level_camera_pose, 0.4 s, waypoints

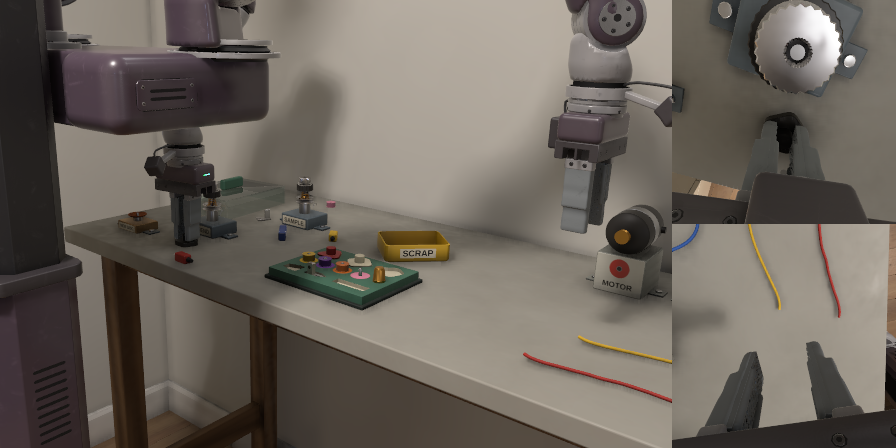R 294 197 759, 0 100 0, -65 0 -76, 40. L -254 333 1125, 0 100 0, 87 0 -50, 14. Base. Camera 356, 1 27 96, 100 -2 0
R574549440500600500435500424040 L437583531500600500587500450014 B500500500

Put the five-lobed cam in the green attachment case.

R573549440 L439577530500600500587500450000
